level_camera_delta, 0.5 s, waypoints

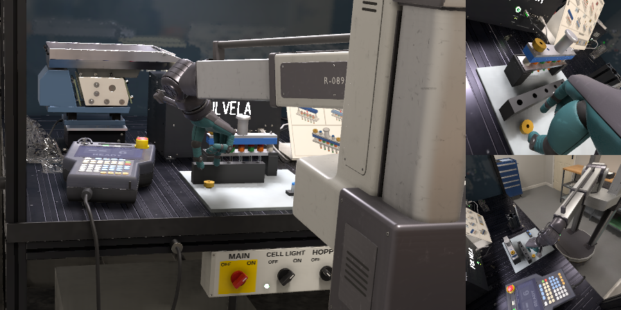R -28 439 1735, 0 100 -1, 70 0 72, 17, tips 15 22 122, 15 73 123, 6 36 87, -9 31 78, -18 32 70. Base. Camera 509, 1 23 97, 100 -6 0

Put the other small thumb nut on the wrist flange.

R501545501500500500499t500501500i500500500m500500500r500500499l500500501
